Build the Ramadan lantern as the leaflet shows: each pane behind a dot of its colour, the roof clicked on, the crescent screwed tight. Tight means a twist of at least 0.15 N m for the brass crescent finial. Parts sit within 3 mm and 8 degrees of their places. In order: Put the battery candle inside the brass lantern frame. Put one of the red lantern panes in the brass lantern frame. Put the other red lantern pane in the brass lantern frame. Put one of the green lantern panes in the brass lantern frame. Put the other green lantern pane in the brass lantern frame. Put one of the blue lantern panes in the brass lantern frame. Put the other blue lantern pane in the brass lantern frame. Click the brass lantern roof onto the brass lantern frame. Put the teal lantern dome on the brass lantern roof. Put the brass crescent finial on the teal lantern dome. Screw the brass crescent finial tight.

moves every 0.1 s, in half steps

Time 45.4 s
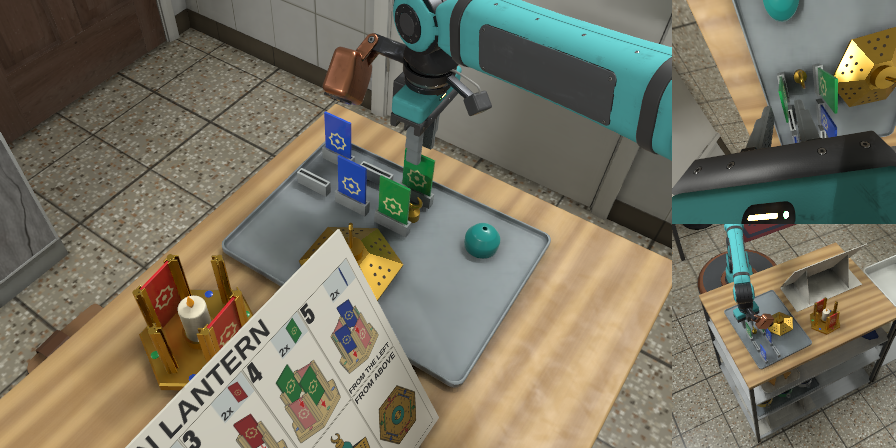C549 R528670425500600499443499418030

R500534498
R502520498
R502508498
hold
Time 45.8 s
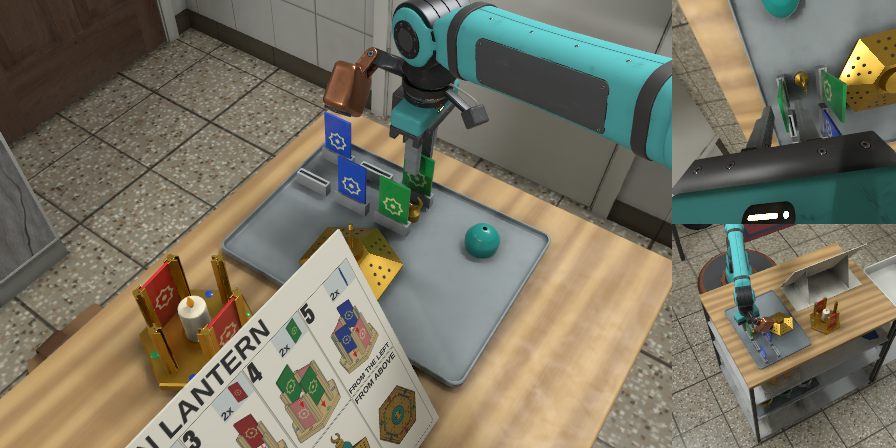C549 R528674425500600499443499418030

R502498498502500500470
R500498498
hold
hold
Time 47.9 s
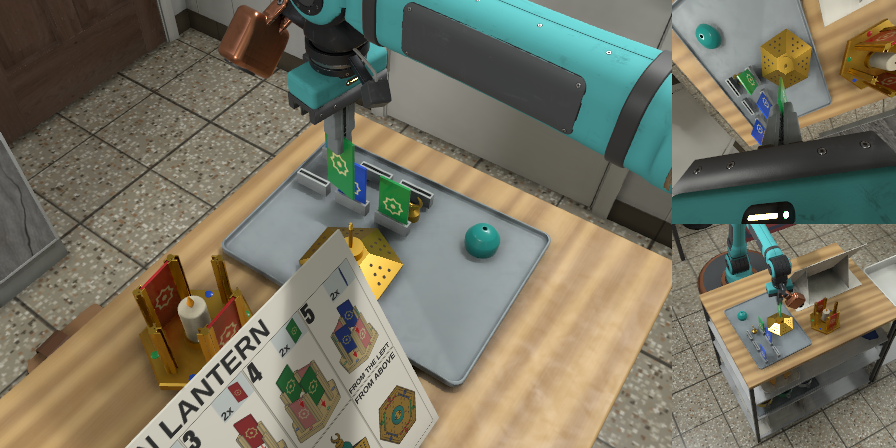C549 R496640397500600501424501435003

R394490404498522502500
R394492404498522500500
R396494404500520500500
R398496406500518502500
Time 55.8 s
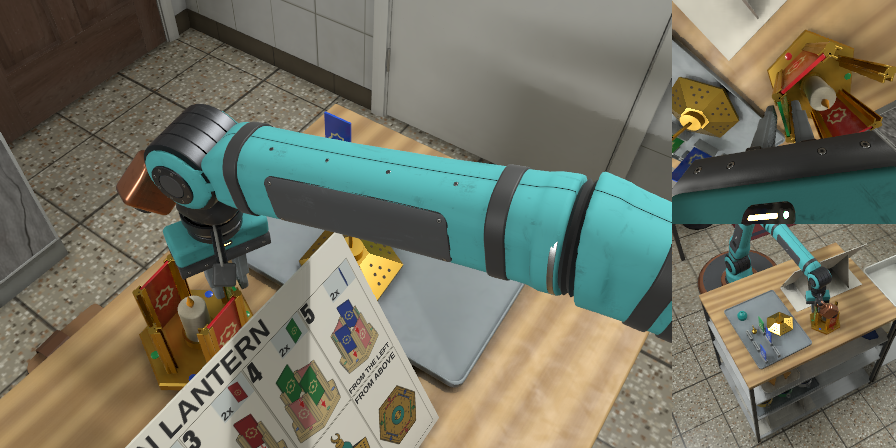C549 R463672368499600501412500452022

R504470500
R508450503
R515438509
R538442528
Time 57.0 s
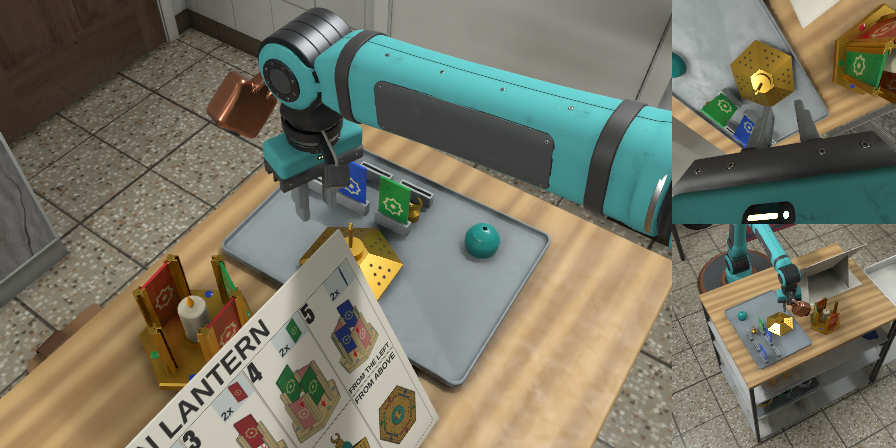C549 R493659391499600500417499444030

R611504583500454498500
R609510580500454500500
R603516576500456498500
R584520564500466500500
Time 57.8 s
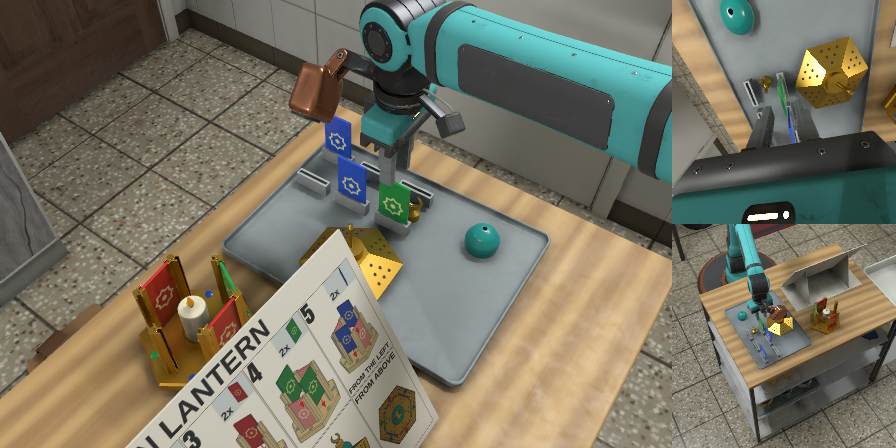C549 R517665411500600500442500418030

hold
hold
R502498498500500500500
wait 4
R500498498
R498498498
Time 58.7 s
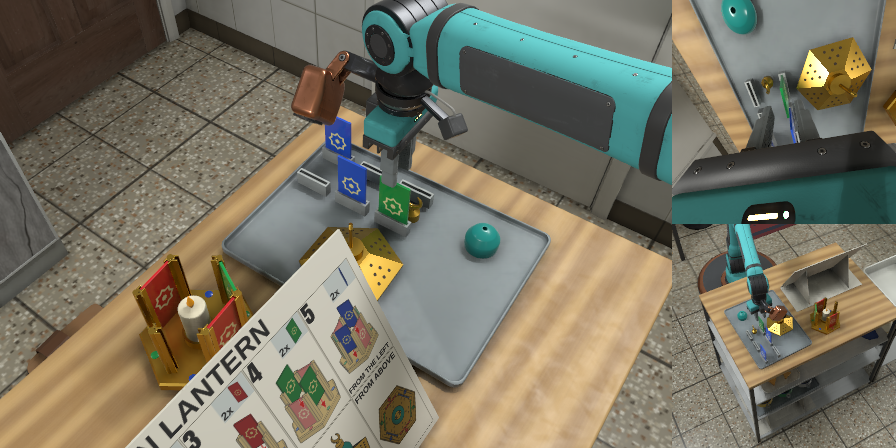C549 R518665411500600500443500418030

hold
hold
hold
R500504498
R500514498
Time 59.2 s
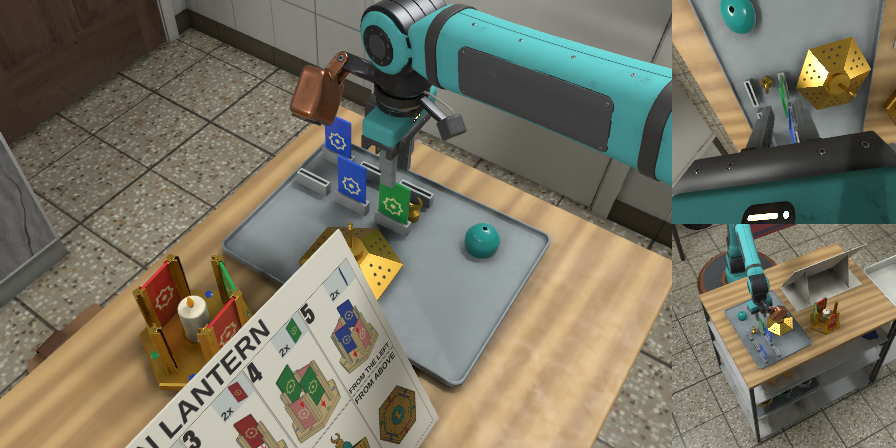C549 R517665411500600500443500418030

R500530498
R500544498
R500544498
R500534498
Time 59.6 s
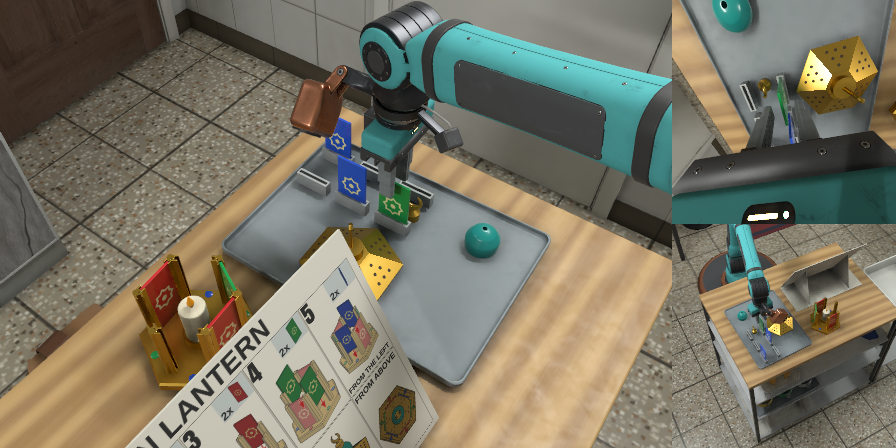C549 R517671411500600500443500418030

R502520498
hold
hold
R502498498500500500470
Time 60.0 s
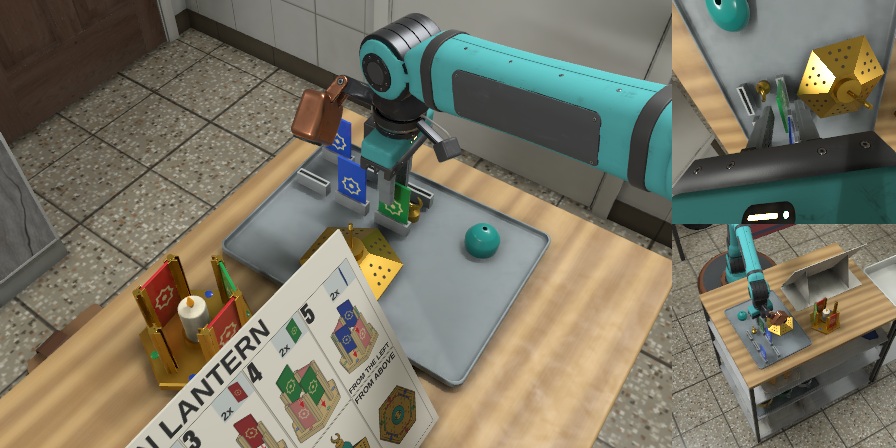C549 R517674411500600500443500418030

hold
hold
hold
hold
hold
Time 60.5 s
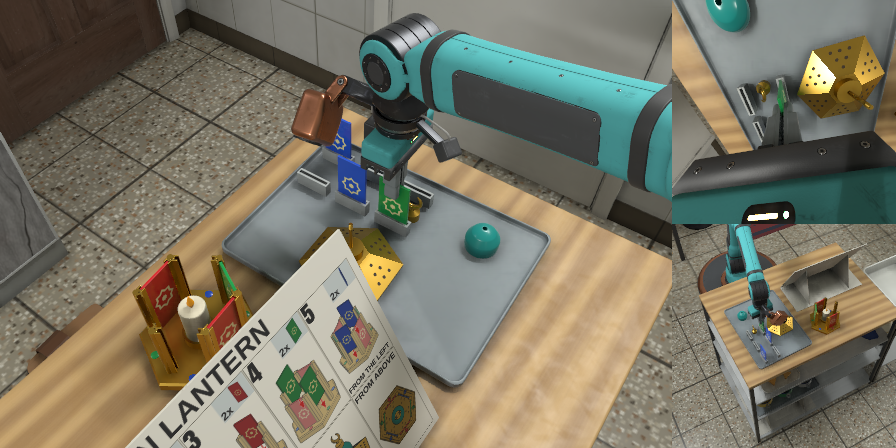C549 R517674411500600500443500418003

R500482498
R500464498
R496432498500502500500
R489406493500504500500
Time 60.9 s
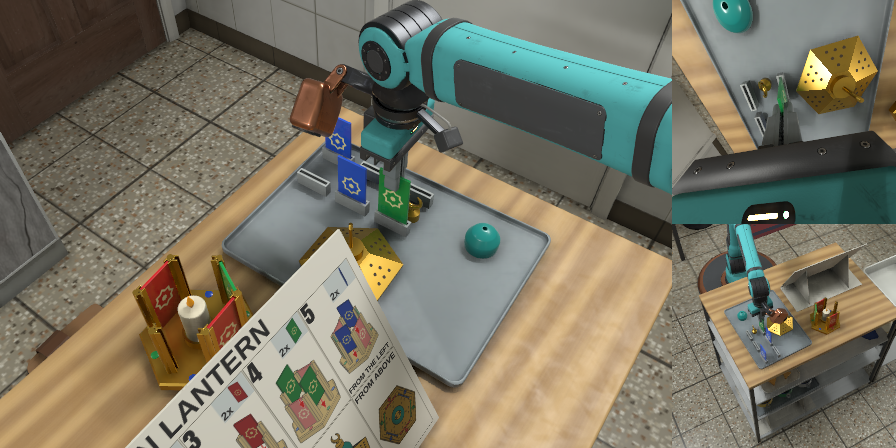C549 R517668411500600500443501418003

R463392485500508502500
R434394474500510502500
R403412463500514500500
R382432453500516500500
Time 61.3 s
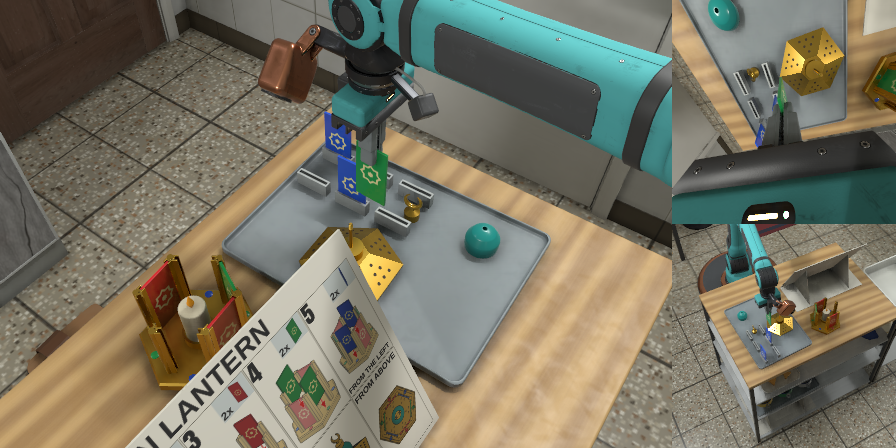C549 R506653407500600500438500422003

R370450446500520500500
R365462441500520500500
R365470435500522500500
R368474429500522502500
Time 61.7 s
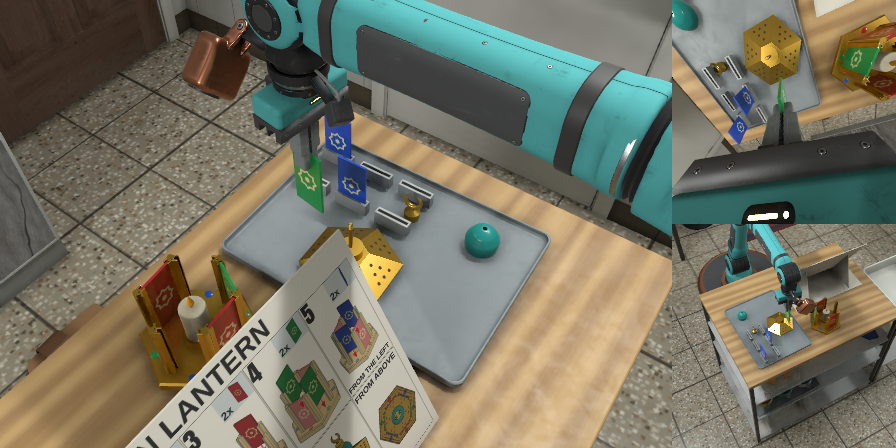C549 R485647398501600501429501429003

R373474422500524502500
R377474414500524502500
R382474405500522502500
R389476399498522502500
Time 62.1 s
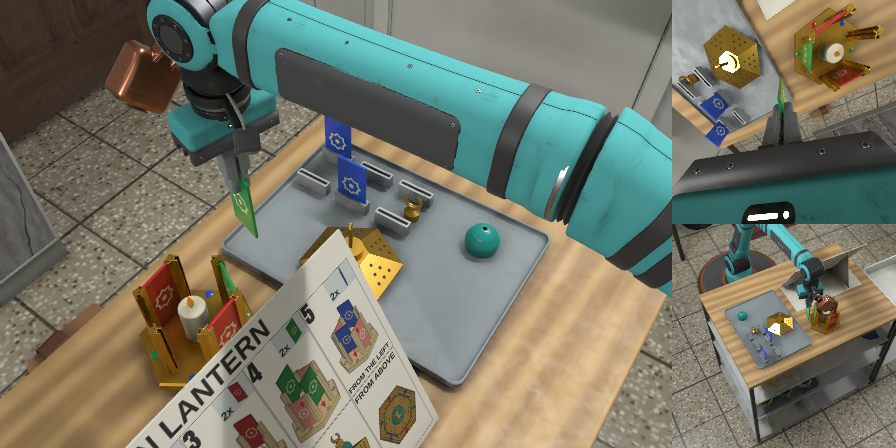C549 R465643384500600501421501439003

R396476392498522502500
R400476388498520500500
R404482387500518500500
R410488389500516500500
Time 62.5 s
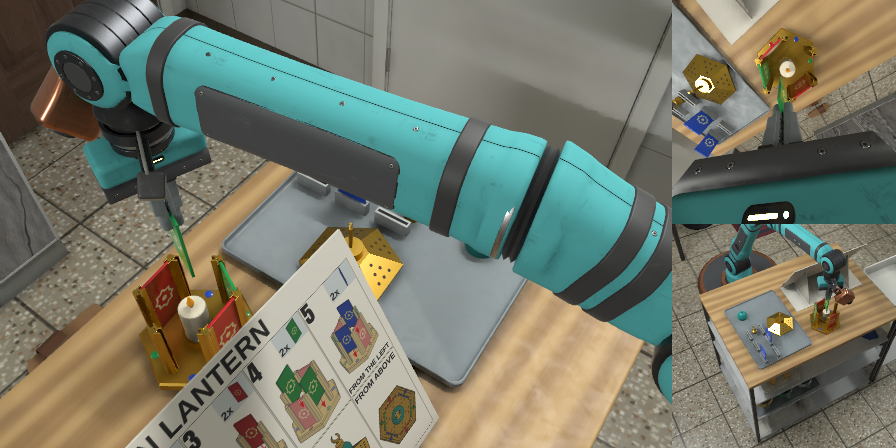C549 R448640367500600501415501448003

R426502407500512502500
R446510429500508502500
R468514457
R484514476
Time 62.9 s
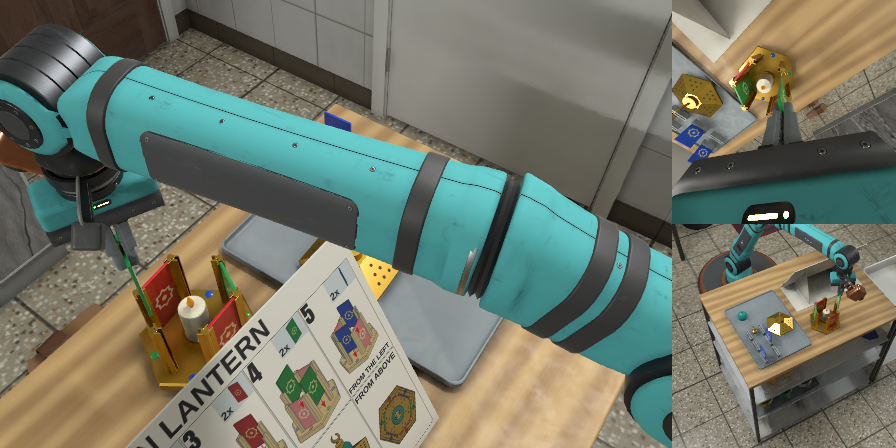C549 R440642356500600501412500452003

R495508491498502500500
R500502496
hold
hold
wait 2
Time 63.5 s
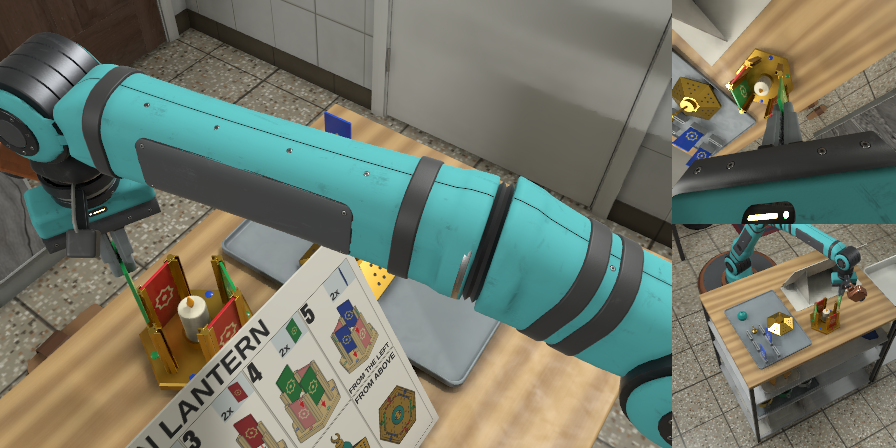C549 R439643355500600500412500453003

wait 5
R504496500
hold
hold
R504498500
R504502502
R504506502
R504508502
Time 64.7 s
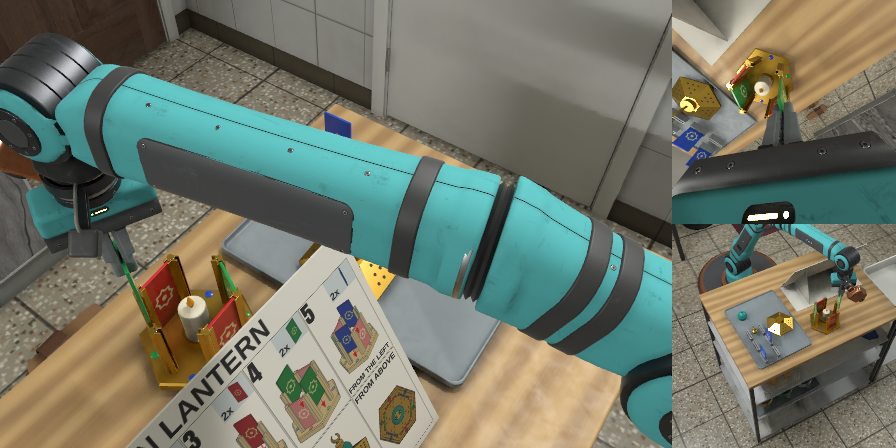C549 R439644355500600500412500453003

R502510502
R502510500
R502510500
R502510500
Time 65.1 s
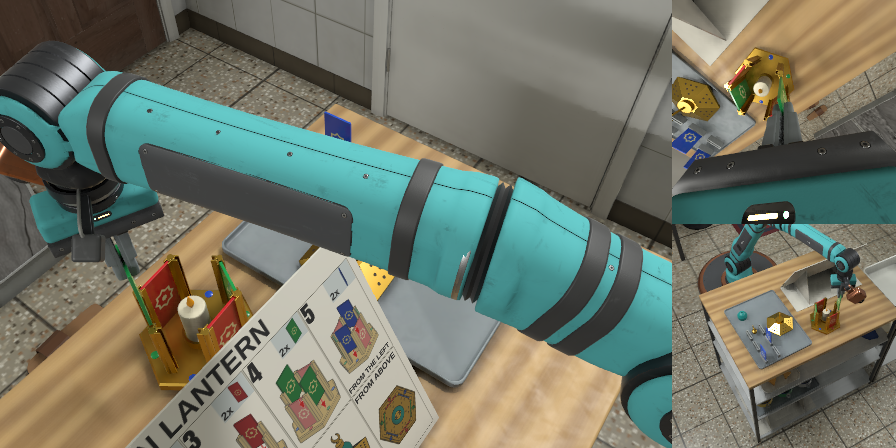C549 R439646356500600500412500453003

R504508500
hold
hold
hold
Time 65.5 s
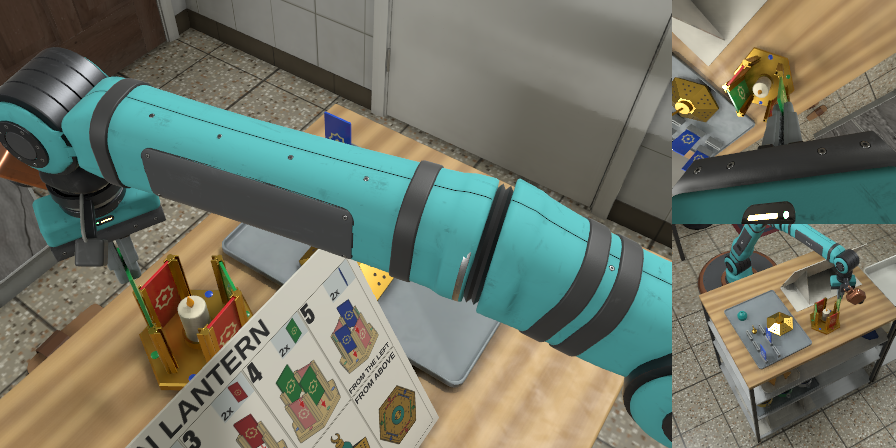C549 R439647356500600500412500452003

R502510498
R502526498
R502554500
R502578500
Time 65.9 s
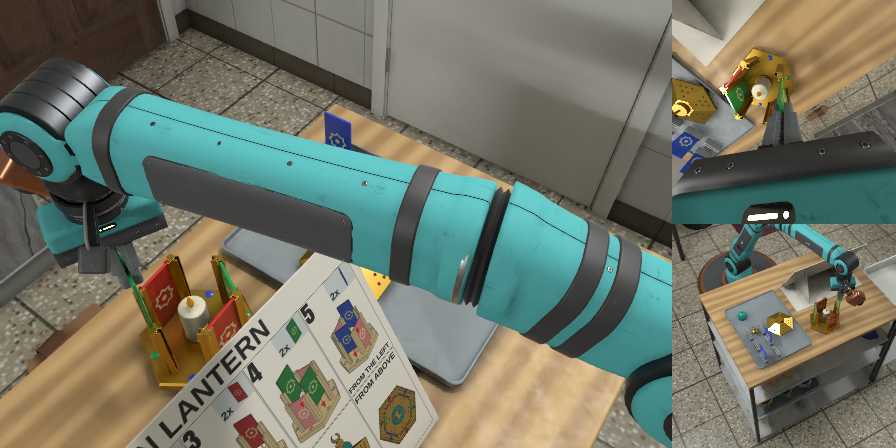C549 R439651356500600500412500453003

R504596500
R504600498
R504584498
R504560498
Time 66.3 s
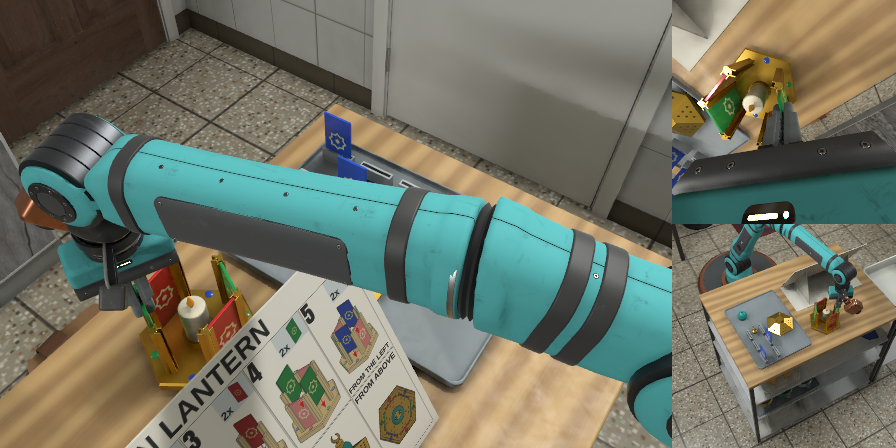C549 R439666356500600500412500452003

R504532500
hold
hold
hold
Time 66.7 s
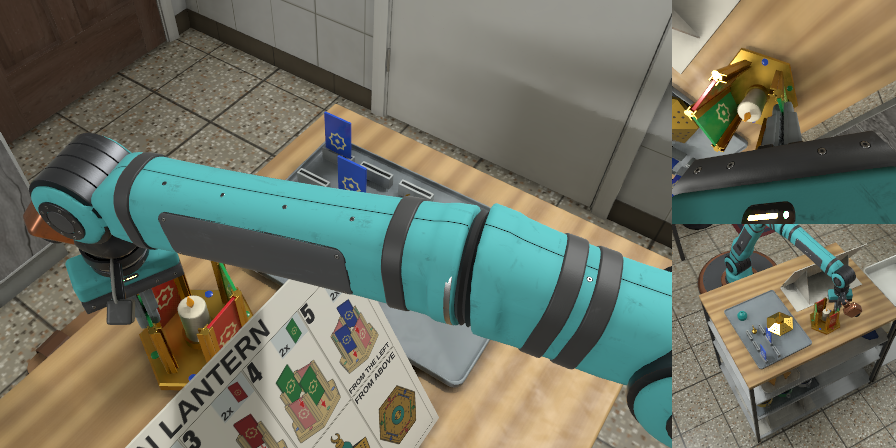C549 R439671355500600500412500452003

hold
R502498500500500500519
hold
hold
hold
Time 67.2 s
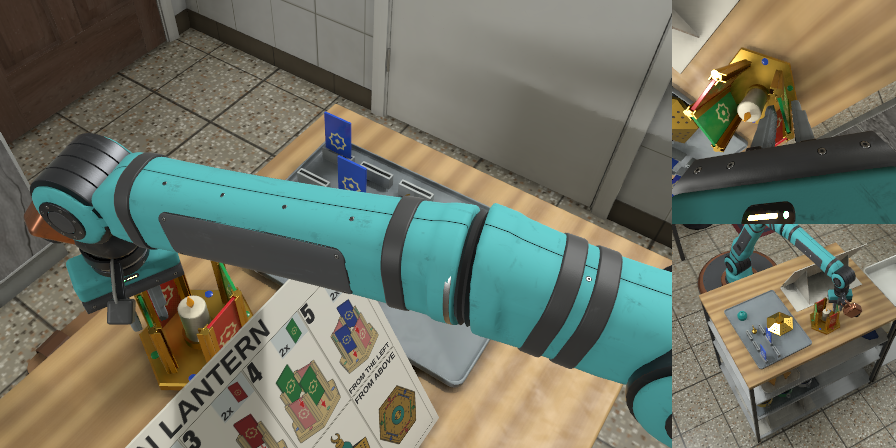C549 R439671356500600500412500452022

hold
hold
R504482498
R504468500
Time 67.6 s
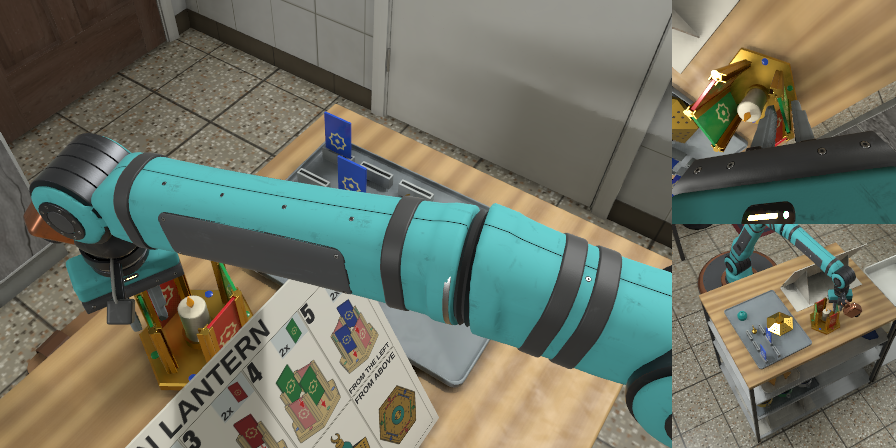C549 R439671356500600500412500452022

R507450507
R514440517500498500500
R530442545500496500500
R549452573500492500508
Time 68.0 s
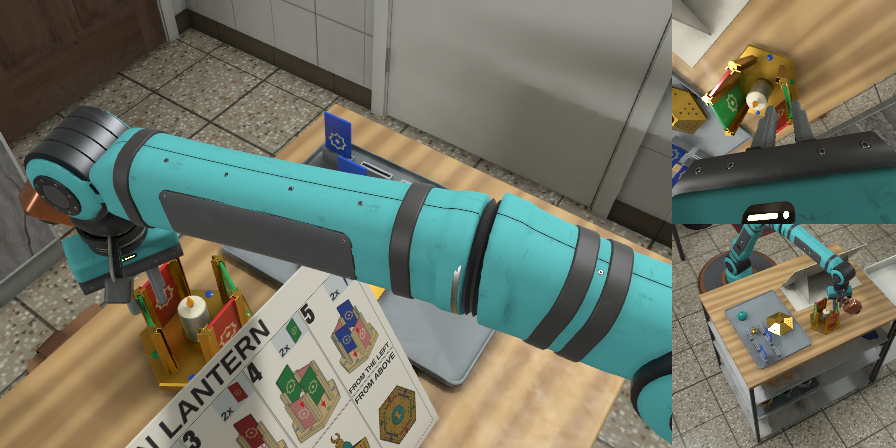C549 R441663358500600500412500452022

R565466598500488500500
R574480611500486500500
R579490618500484500500
R581494622502482500500
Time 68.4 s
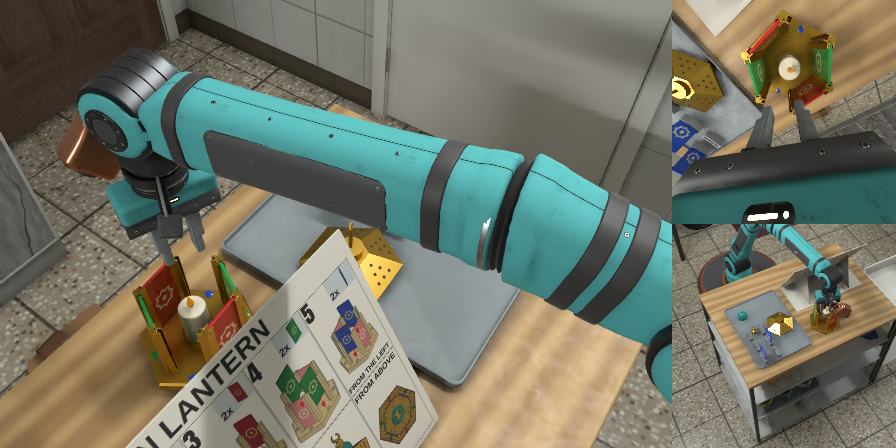C549 R451659375500600500416500446030

R583496622502480500500
R581498622502480500500
R581498622500478500500
R581498624500478500500
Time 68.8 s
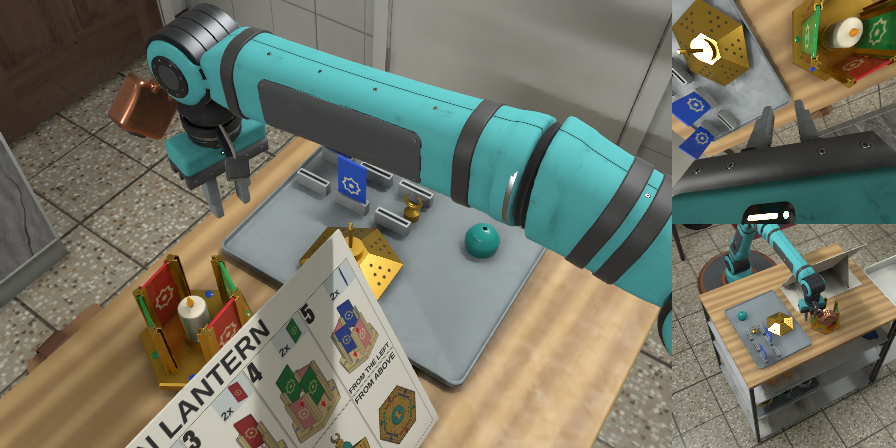C549 R464659394500600500423500437030

R581498624500478500500
R583498622502480500500
R583498622502480500500
R583500622502480500500
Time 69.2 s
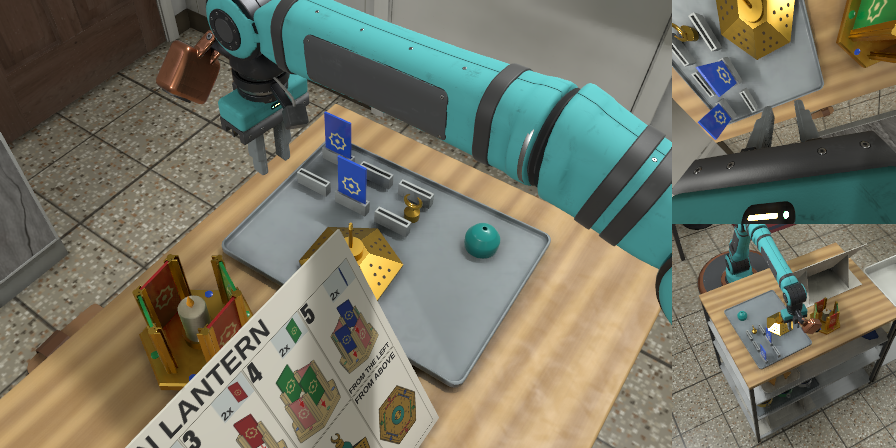C549 R476659414500600500431500428030

R581500622500480500500
R581502622500482500500
R579508620500484498500
R576512614502486498500
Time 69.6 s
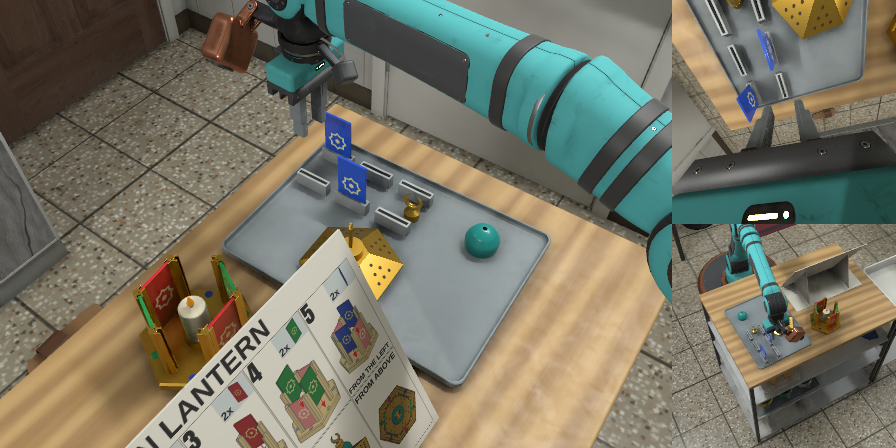C549 R488660433499600499439499421030

R562520590502490500500
R544526566502492500500
R527522537
R514516519
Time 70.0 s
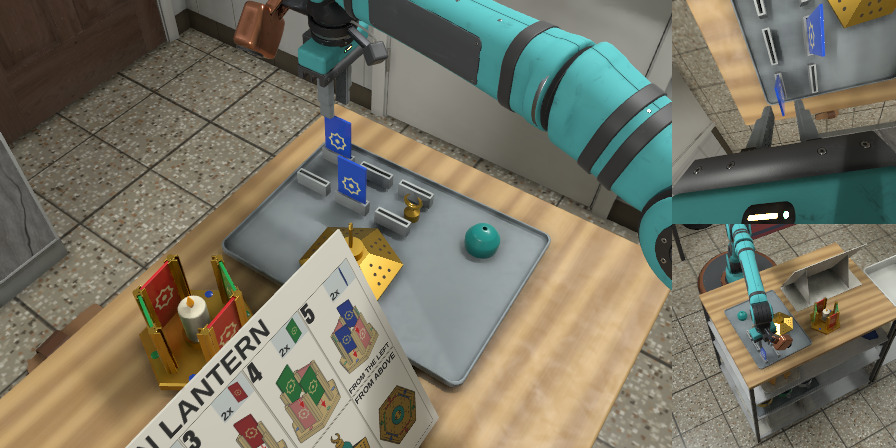C549 R496664446499600500443500418030

hold
hold
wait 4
R500498498
hold
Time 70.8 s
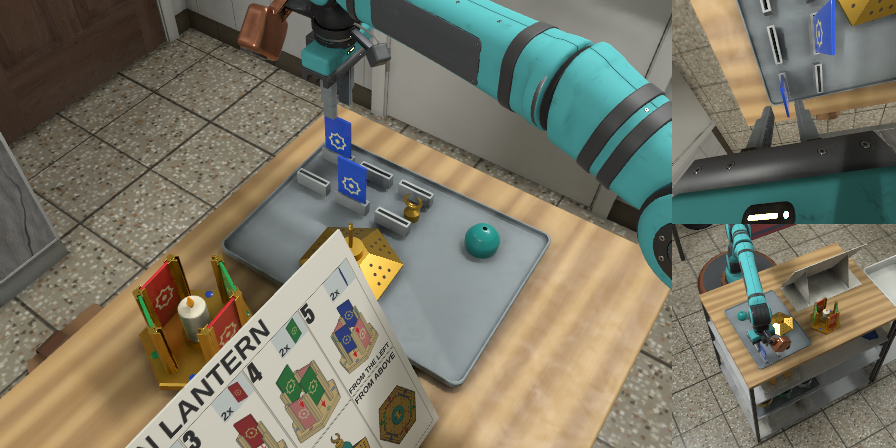C549 R497665447500600500443500418030

hold
R500506498
R500516496
R500532496
R500544496
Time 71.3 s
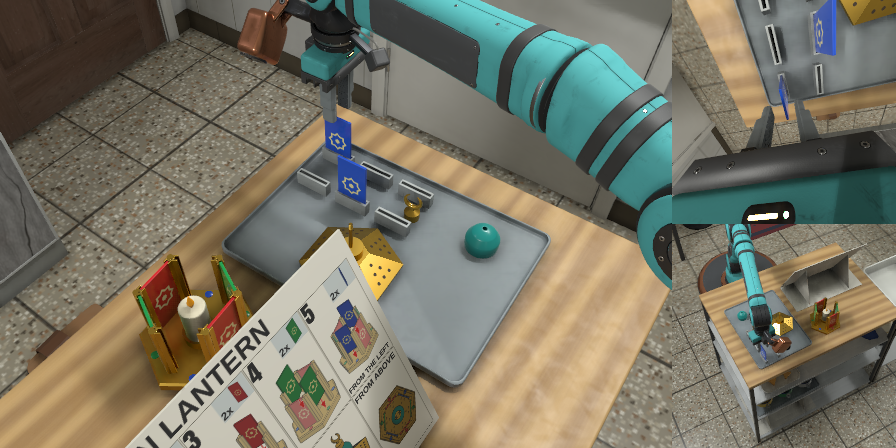C549 R497667447500600500443500418030

R500544498
R500534500
R502520498
R502508498
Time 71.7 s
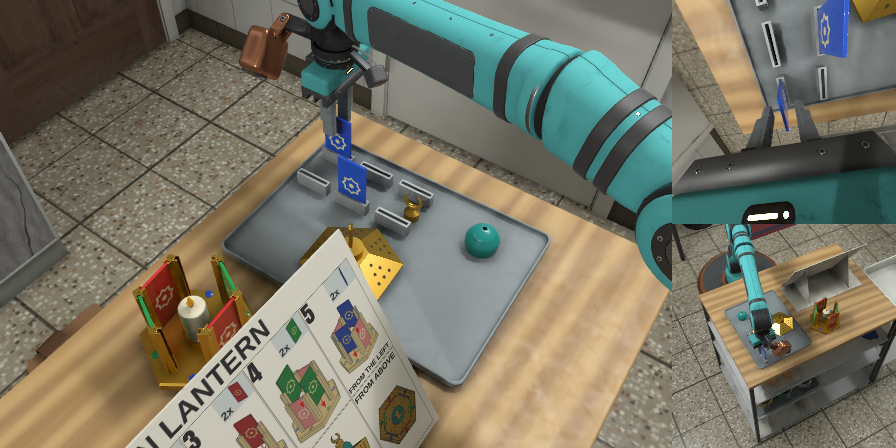C549 R497674447500600500443500418030

hold
R500498498500500500470
hold
hold
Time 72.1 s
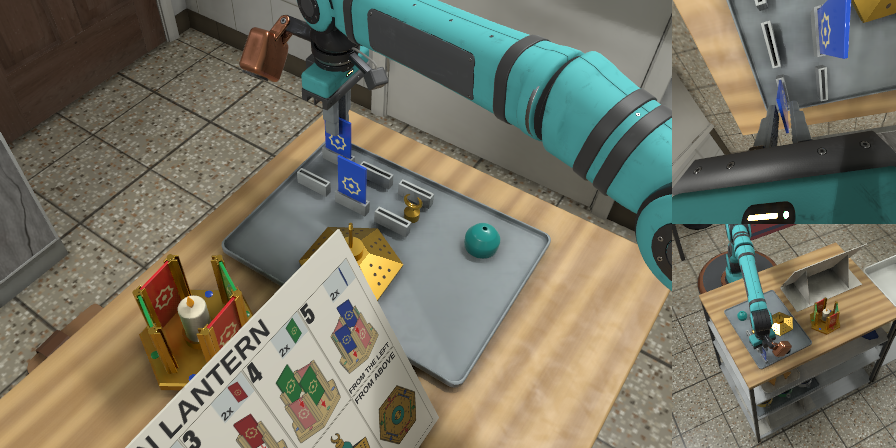C549 R497674447500600500443500418006

hold
hold
hold
R502482500
R502466498
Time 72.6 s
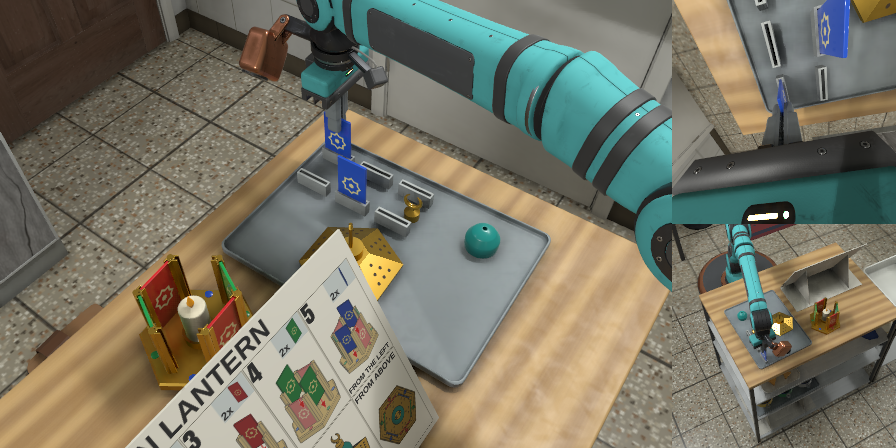C549 R497673447500600500443500418003

R500444496
R495430487500498500500
R479426464500494500500
R462426436498488500500
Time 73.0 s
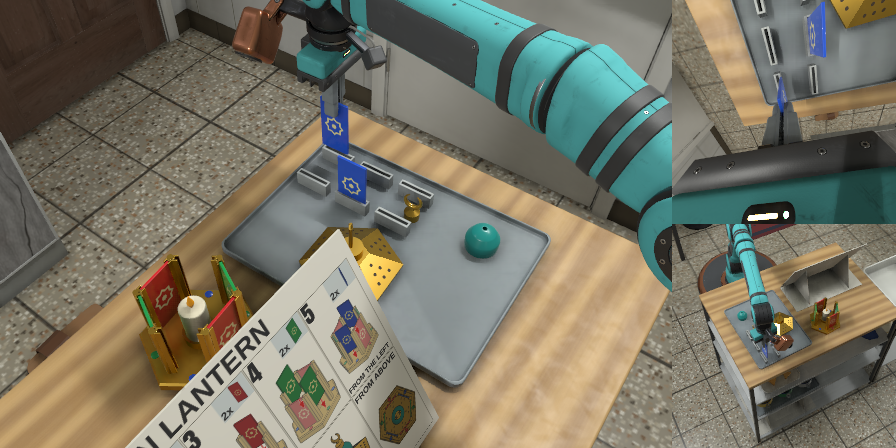C549 R495663444500600500444500417003

R446434411500482500500
R434438393500476500500
R429444383500472500500
R425450378498470502500
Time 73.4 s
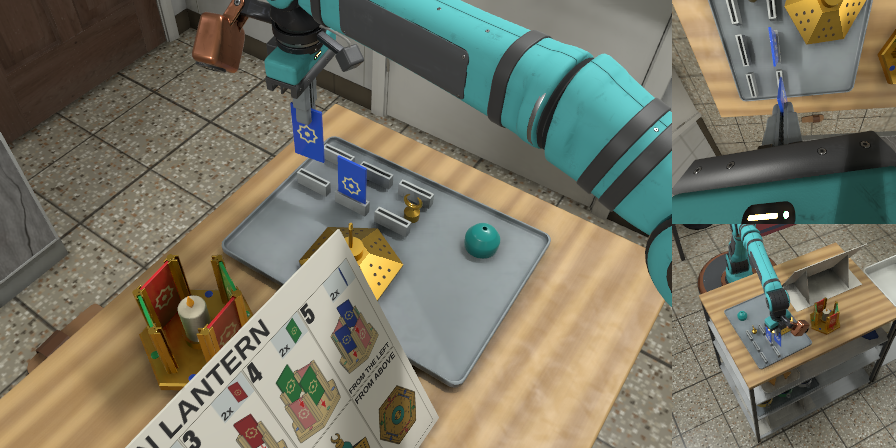C549 R484654427500600501456501410003

R423454376498468502500
R423456376498466502500
R423458374500466500500
R423460374500466500500
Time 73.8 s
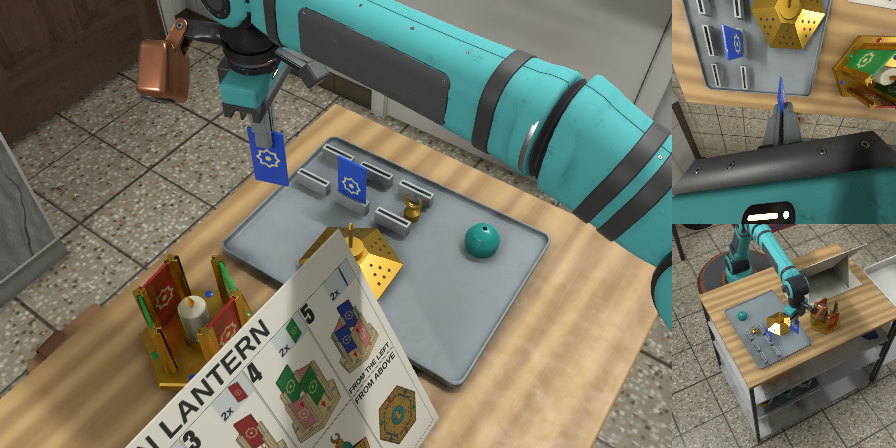C549 R472648408500600500473500404003

R423462374500468500500
R423464374498470502500
R425468375498472502500
R429474381498476502500
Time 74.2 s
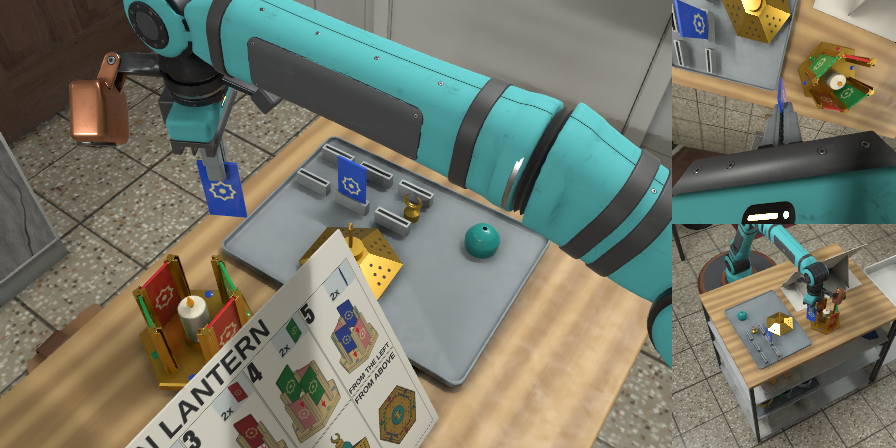C549 R459643388500600500489500401003

R439484398500480502500
R453496421500486500500
R472504451
R486506473
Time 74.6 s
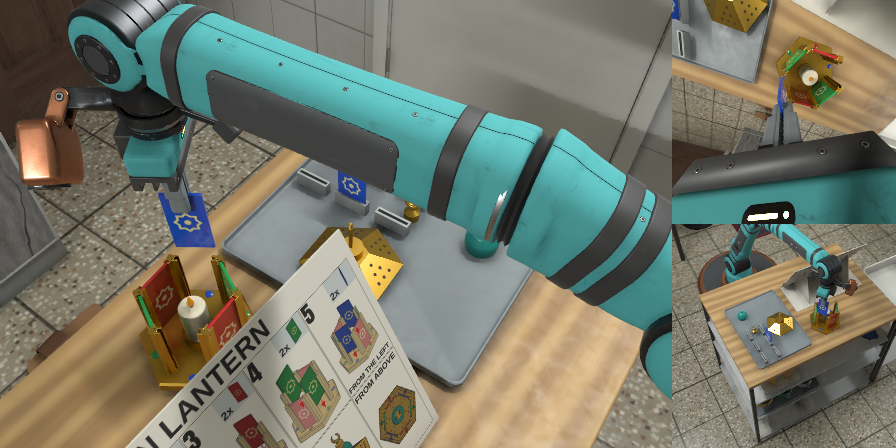C549 R452642376500600500497500400003

hold
R501502494
hold
hold
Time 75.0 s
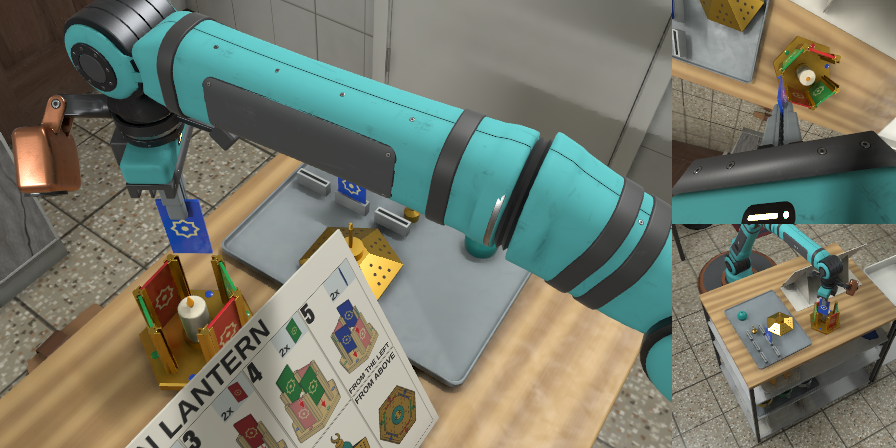C549 R451643375500600500497500400003

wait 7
R504496500
hold
hold
R504498500
R504502500500500502500
R502506500
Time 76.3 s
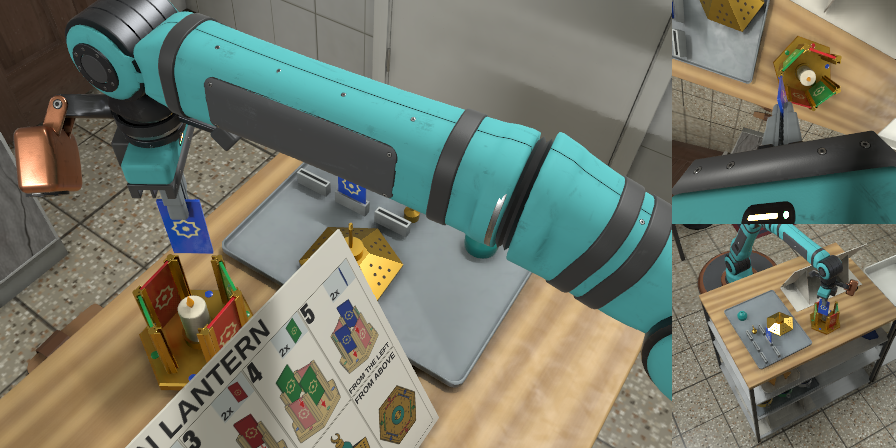C549 R451644375500600500497500400003

R502508500
R502508500500500502500
R502510500
R502510498
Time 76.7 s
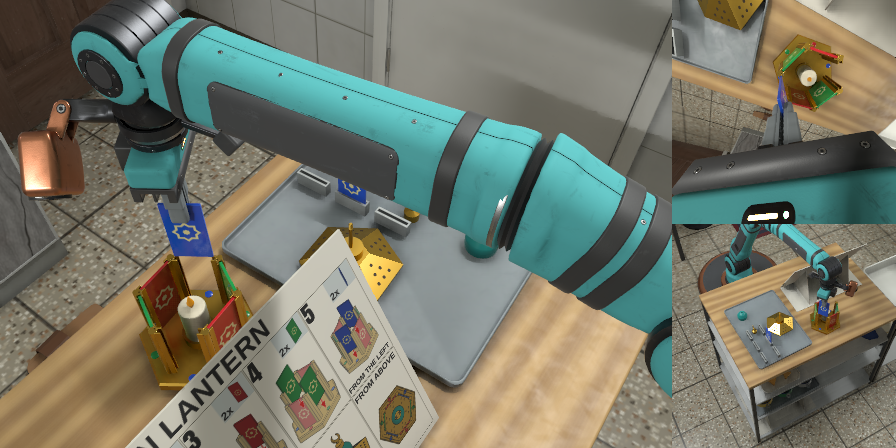C549 R451645375499600500497500400003

R502510498
R502508498
hold
R504500500
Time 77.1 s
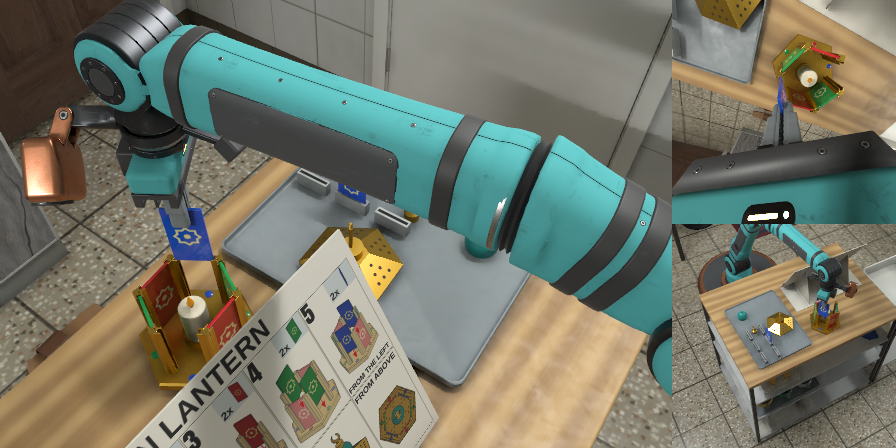C549 R451647375499600500497500400003

hold
hold
R502510500
R502526498
R502554498
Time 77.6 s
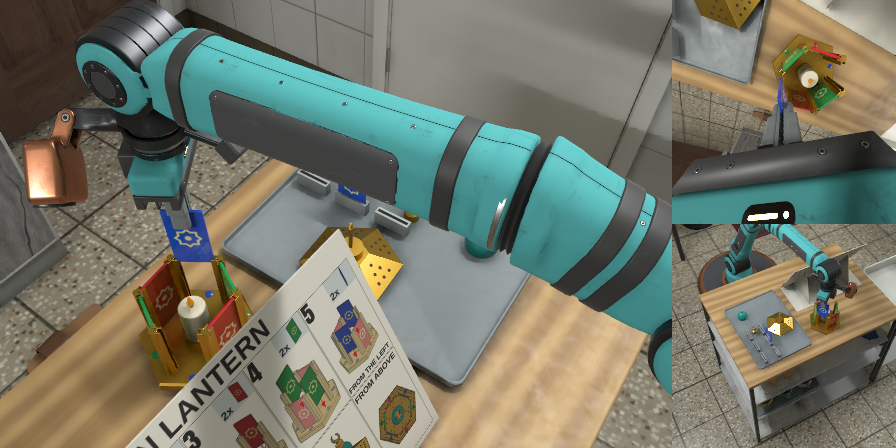C549 R451649375499600500497500400003

R504580498
R504596500
R504600500
R502582500
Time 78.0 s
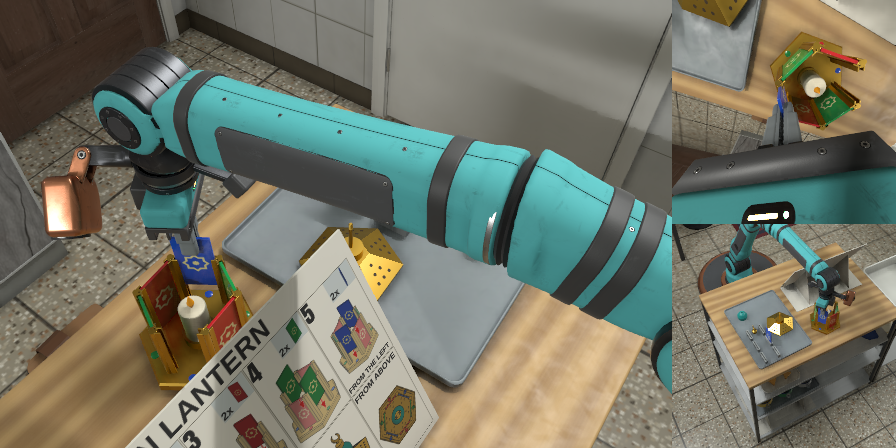C549 R451663375499600500497500400003

R502560498
R502534498
hold
hold
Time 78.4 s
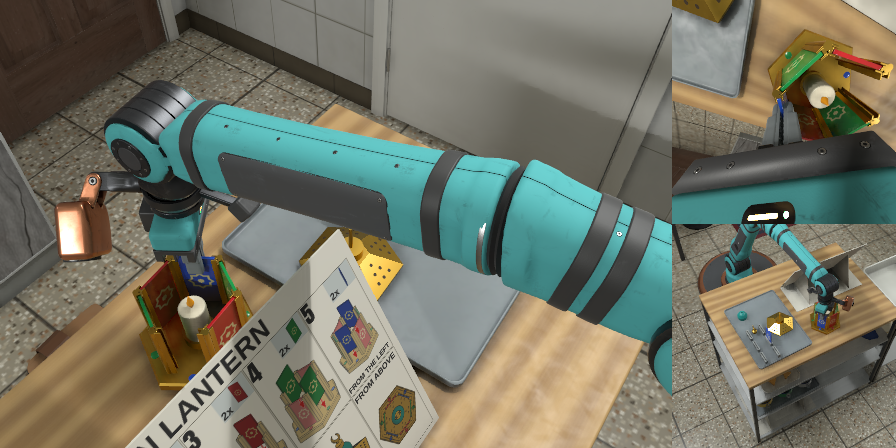C549 R451671375499600500497500400003

R504498500
hold
hold
R504496500500500500519
hold
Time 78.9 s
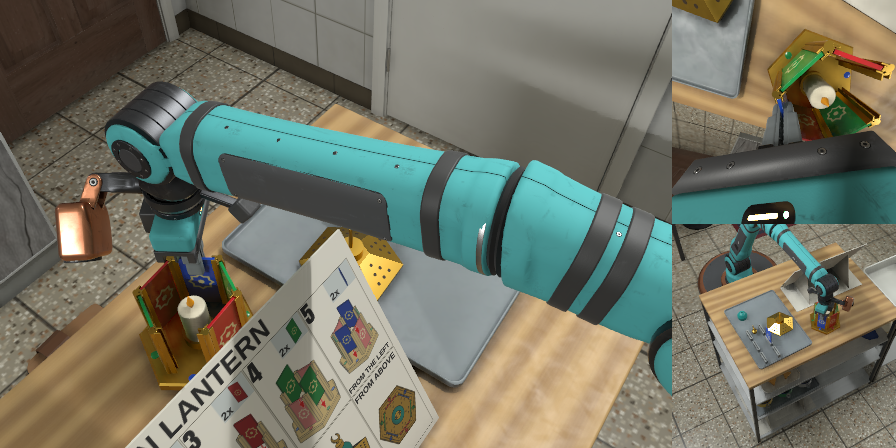C549 R451671375499600500497500400013

hold
hold
hold
hold
R502484498
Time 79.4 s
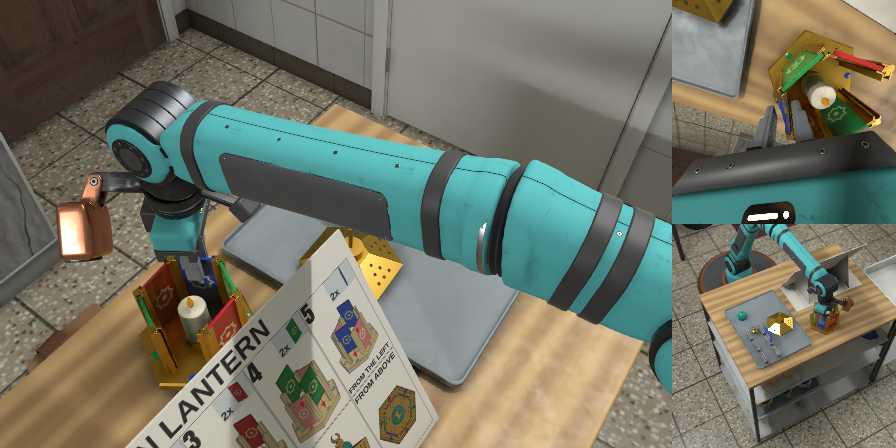C549 R451671375499600500497500400022

R502470500
R508454503
R515444511500504500500
R537446532500508500500
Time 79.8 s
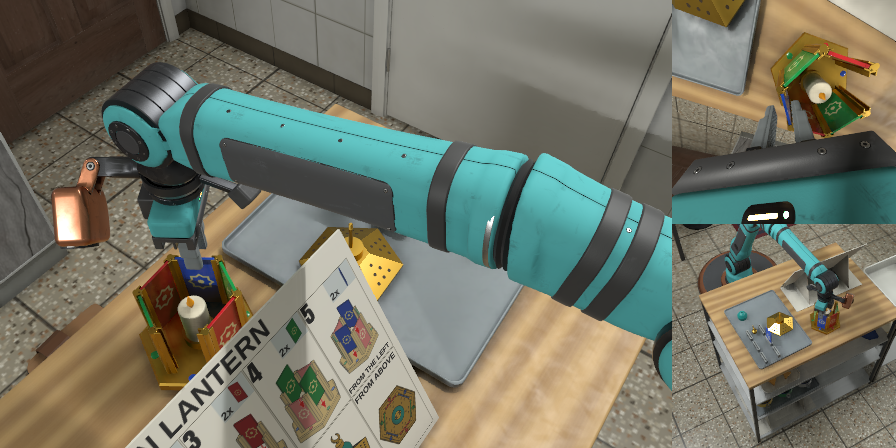C549 R452664376499600500496500400022

R561454552500516500508
R584468572500522500500
R596478585500528500500
R602486590500534500500
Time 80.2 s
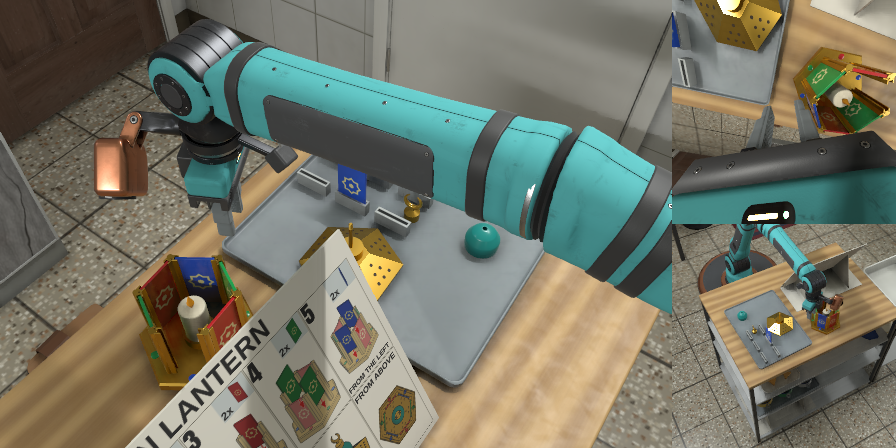C549 R465660387499600500484500401030

R606492592500536500500
R606496594500538498500
R608498594500540498500
R608502594500538498500
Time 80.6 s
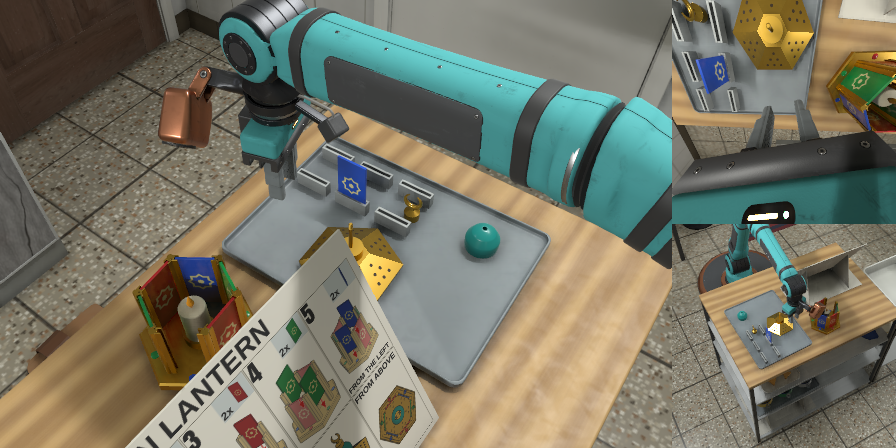C549 R481659403499600499463499407030

R608504594502538498500
R604510590502532498500
R597516583500528498500
R578520568500520500500
